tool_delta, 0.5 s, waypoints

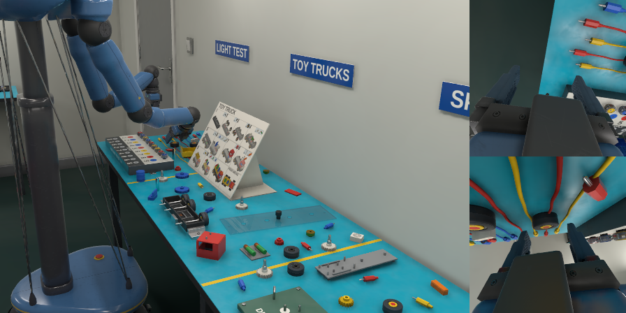R -283 631 2205, -44 67 60, -81 -1 -59, 67. L -410 563 2383, 0 100 0, 43 0 -90, 94. Base. Camera 668, 0 31 95, 100 -1 0

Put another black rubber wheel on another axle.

R508499506500500500490 L500500500 B500500500
